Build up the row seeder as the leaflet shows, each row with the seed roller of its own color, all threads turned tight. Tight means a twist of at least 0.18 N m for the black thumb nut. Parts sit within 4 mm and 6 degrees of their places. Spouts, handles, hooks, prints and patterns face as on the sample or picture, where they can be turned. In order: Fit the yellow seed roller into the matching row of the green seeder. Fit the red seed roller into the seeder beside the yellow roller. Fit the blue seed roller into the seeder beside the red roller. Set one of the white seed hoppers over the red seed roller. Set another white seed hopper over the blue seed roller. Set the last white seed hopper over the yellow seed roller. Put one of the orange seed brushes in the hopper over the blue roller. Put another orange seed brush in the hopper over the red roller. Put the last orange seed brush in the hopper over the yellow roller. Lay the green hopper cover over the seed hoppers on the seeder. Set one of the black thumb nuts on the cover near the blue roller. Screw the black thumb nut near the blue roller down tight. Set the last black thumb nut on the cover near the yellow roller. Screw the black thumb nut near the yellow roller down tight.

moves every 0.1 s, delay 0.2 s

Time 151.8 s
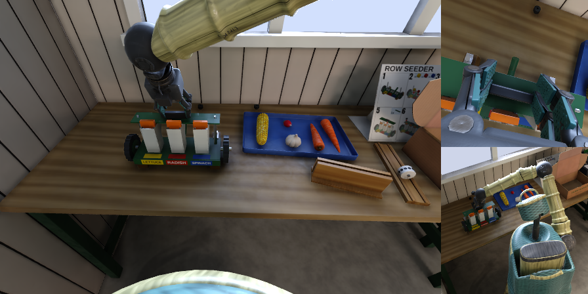C542 R464579382501587550600500498065e565485305

hold
R500501500500500500512
hold
hold
hold
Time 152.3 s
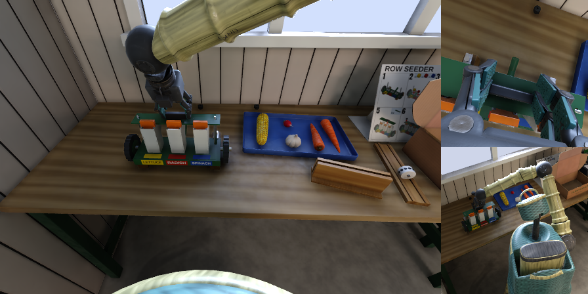C542 R465579382501587550600500498067e565485305

R500499500
R500495499
R501490499
R505481498
R511473500501500500479
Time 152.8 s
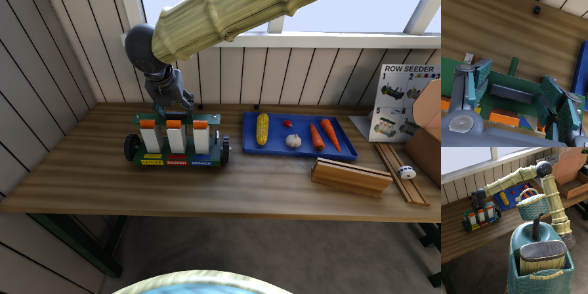C542 R465578382501587550600500498077e565485304

R528472507502500500500
R545477513503500500500
R557484511503500500500
R559489503503501500500
R557496488503501500500
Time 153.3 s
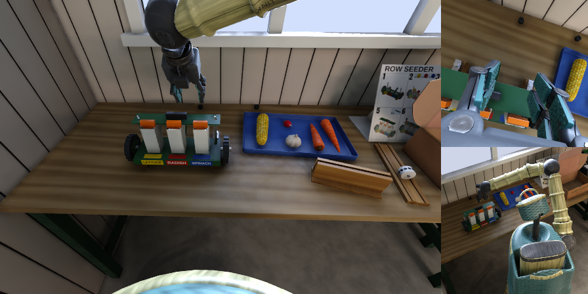C542 R479566385501585553600500498056e577482299

R554503475502501500500
R550510466
R546516465500501499500
R545523478499502499500
R543526499498502500500
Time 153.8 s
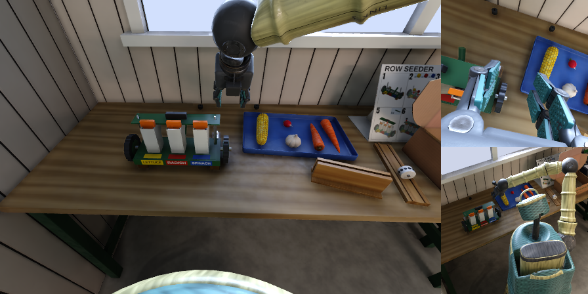C542 R509567374501583556600501497056e603480284

R537525526497501500500
R529520545
R520515555498501499500
R516513558
R514512561499500500500
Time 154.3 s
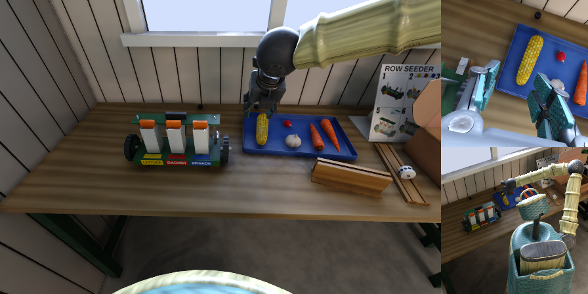C542 R529579384502584554600500495056e617488282

R513512561
R512512561500500500500
R509512561500500500500
R508514560
R508517561
